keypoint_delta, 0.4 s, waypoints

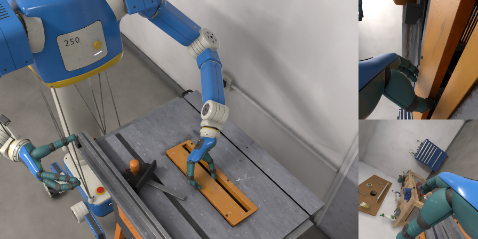R -258 816 606, 98 -12 14, 17 23 -96, 96, tips 15 -12 123, 21 106 124, 4 106 125. L 91 1104 738, 30 73 -61, 79 17 59, 55, tips 16 -12 124, 21 -83 126, 4 -80 125. Camera 1119, 1 74 67, 100 -1 0

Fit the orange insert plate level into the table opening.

R501501500 L500503503492495490516502509t501476496i499518498m500505499
